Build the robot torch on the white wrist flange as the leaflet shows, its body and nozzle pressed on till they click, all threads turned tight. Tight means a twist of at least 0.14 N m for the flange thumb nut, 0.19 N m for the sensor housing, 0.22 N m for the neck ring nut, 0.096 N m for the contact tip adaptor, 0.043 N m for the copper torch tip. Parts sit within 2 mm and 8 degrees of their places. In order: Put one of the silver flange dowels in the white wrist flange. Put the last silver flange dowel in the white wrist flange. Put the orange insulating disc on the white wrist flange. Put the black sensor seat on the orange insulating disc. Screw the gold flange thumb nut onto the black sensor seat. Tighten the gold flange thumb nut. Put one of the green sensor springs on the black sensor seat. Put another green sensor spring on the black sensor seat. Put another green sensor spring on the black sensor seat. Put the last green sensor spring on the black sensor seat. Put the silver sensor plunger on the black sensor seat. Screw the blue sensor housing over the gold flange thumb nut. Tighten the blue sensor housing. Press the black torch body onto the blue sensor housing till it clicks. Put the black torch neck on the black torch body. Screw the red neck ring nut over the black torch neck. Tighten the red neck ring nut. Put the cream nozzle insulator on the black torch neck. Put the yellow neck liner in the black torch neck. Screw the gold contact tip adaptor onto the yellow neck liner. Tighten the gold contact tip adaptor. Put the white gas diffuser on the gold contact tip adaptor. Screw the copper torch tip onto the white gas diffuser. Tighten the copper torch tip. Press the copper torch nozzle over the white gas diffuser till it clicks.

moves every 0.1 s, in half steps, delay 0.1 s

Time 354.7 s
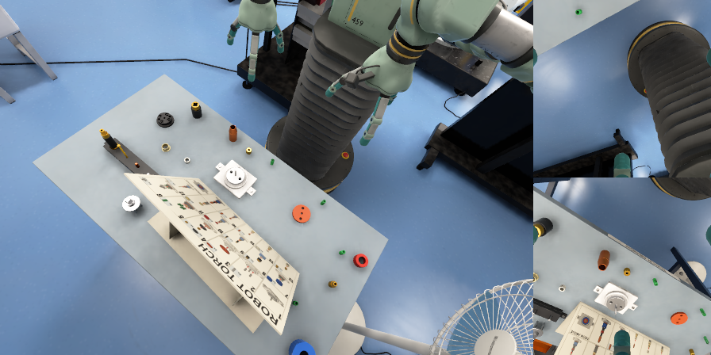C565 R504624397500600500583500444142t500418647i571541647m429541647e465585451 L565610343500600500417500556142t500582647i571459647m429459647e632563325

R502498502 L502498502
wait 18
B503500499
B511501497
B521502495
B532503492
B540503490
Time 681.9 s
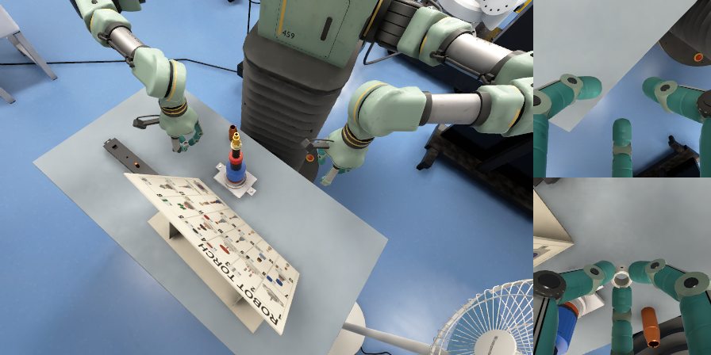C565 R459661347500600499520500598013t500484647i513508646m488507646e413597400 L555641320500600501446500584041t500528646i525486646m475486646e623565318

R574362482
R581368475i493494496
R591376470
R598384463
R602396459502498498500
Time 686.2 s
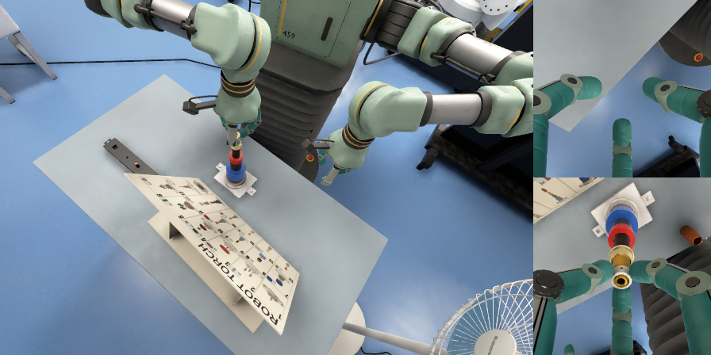C565 R495627333500600500519500598016t500482647i514508646m487507646e438575373 L555641320500600501446499584041t500528646i525486646m475486646e623565318

Ri503502500
Rm496502500
R499496504i502501500
hold
R499494504m499501500
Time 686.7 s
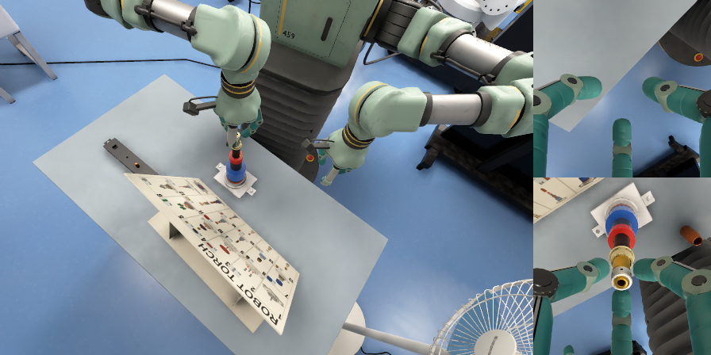C565 R495628333500600500519500598024t500479647i517510646m483509646e438575373 L555641320500600501446499584041t500528646i525486646m475486646e623565318

R500482502t500502499i498499499m502499499
R500462502t500506498i494496498m507497498
R479456509500492500500t500501500i499500500m501500500
R444468517500478500500t500503499i496498499m504498499
R405494527500464500500t500499501i501501501m499500501
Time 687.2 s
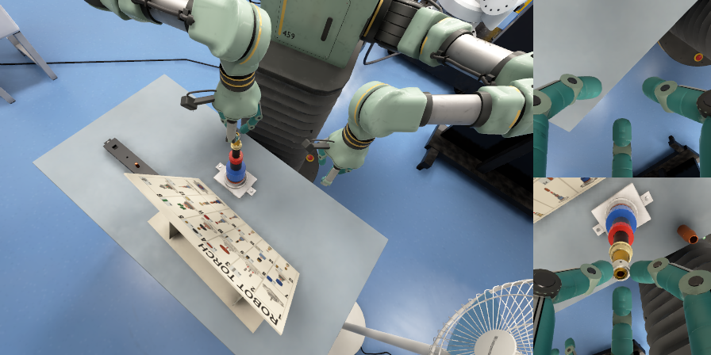C565 R494623333500600500517500599018t500482646i514508645m486508645e438573374 L555641319500600501446499584041t500528646i525486646m475486646e623565318

R377524530500454500500t500503499i496498499m504498499
R365548532500450500500t500500501i500500501m500500501
R365562530500448500500i502501501m498501501
R366572525500446500500
R370576523500446500500m498501501
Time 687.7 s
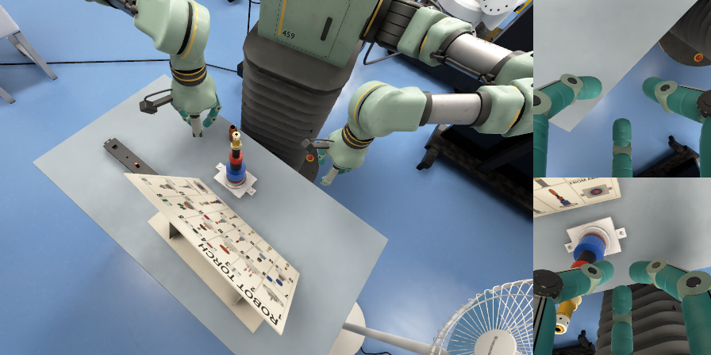C565 R474628338500600500490500600016t500483646i513508646m486508646e424574387 L555641320500600501446499584041t500528646i525486646m475486646e623565318

R371582519500446500500t500499500
R373586514500446500500
R376590510500446502500
R380594506500446502500
R383598499500446502500
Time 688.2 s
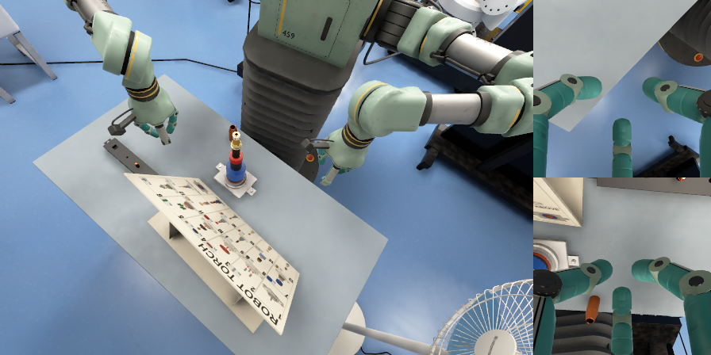C565 R447646341500600500453500588020t500482647i516509646m484509647e413582402 L555641320500600501446499584041t500528646i525486646m475486646e623565318

R388600494500448500500
R396600491498450500500
R410596488498454500500
R427586485498460502500
R448574485498466502500
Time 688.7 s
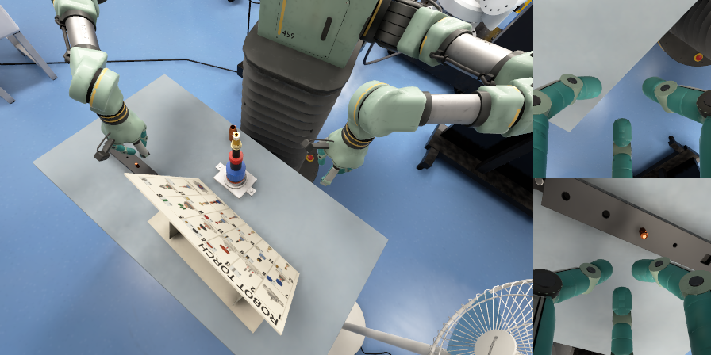C565 R426665339501600500427500568020t500482647i516509646m484509647e410591407 L554641320500600501446499584041t500528646i525486646m475486646e623565318

R466554488498474502500
R481532494
hold
R500502500500498500500
hold
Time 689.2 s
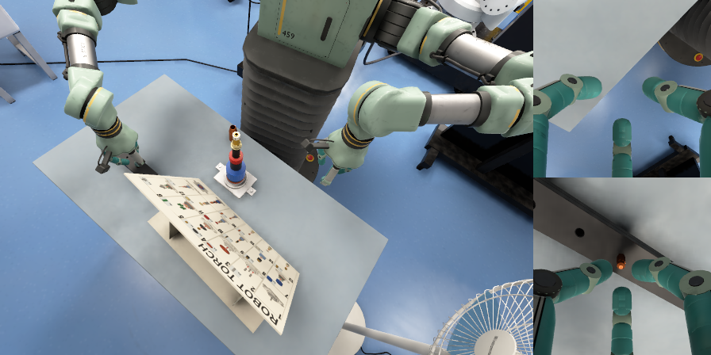C565 R420674337500600500418500557020t500482647i516509646m484509647e410596405 L554641320500600501446499584041t500528646i525486646m475486646e623565318

hold
hold
R502514502
R504530499
R504540499
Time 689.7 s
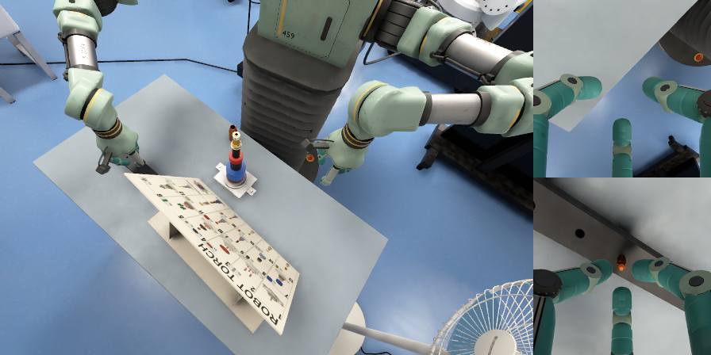C565 R420674337500600500418500557020t500482647i516509646m484509647e410596405 L555641320500600501446499584041t500528646i525486646m475486646e623565318

R502538500
R502526502
hold
hold
Rt500504500i497498500m504498500
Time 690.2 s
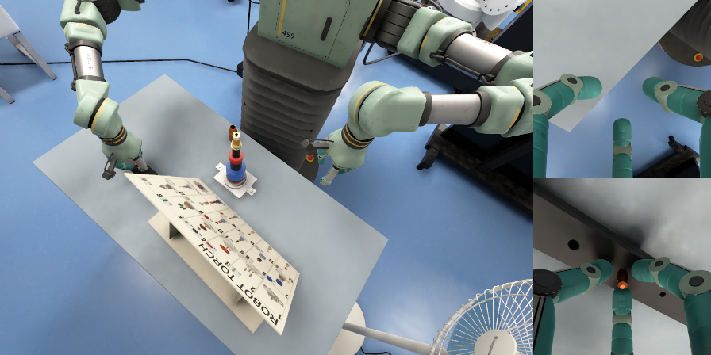C565 R421681337500600500418500557020t500482647i516509646m484509647e411600404 L554641320500600501446499584041t500528646i525486646m475486646e623565318

Rt500505500i496498500m505497500
Rt500505500
Rt500505500i496498500m505497500
Rt500505500i496497500m505497500
Rt500505500i496497500m505497500
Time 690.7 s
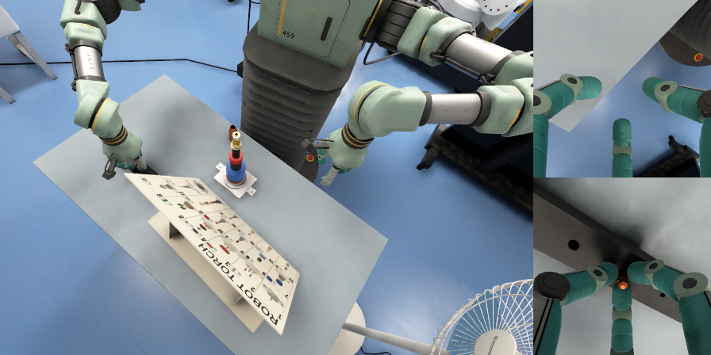C565 R421681337500600500418500557009t500488647i511507647m490506647e411600404 L555641320500600501446499584041t500528646i525486646m475486646e623565318

Rt500505500i496497500m506497499
Rt500503498i497498498m505497497
Rt500506496i491495494m510494493
Rt500510494i486492491m514492490
Rt500511494m514492490
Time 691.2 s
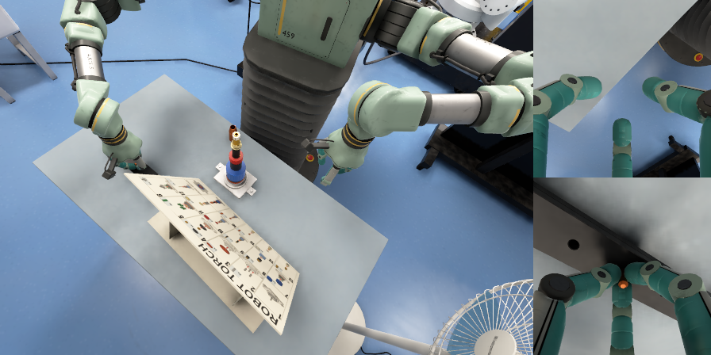C565 R421681337500600500418500557003t500490646i509505646m492504647e411600404 L555641320500600501446499584041t500528646i525486646m475486646e623565318

Rm514492491
hold
Ri487493492
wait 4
R502496500
hold
